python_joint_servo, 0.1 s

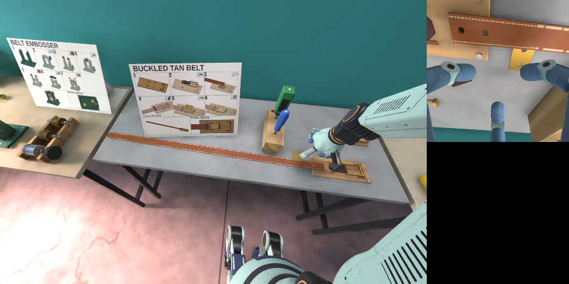R joints 17 12 120 16 25 -96, 420 -120 52, 23 -1 -97, 40 91 9, 56, tips 0 -36 138, 32 18 137, -31 18 137. Torso joints 171. Base. Head 9 57. Camera 48 220 607, 53 8 -84, 15 -99 0
arm.servo_j([0.304, 0.206, 2.099, 0.275, 0.442, -1.675])
arm.gripper.move(0.056)
arm.move_thumb(0.000, -0.036, 0.138)
arm.move_index(0.032, 0.018, 0.137)
arm.move_middle(-0.031, 0.018, 0.137)
torso.move(0.171)
base.move(0.000, 0.000, 0.000)
head.move(0.148, 1.000)

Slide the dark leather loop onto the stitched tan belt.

arm.servo_j([0.367, 0.289, 1.958, 0.365, 0.562, -2.011])
arm.move_index(0.031, 0.018, 0.137)
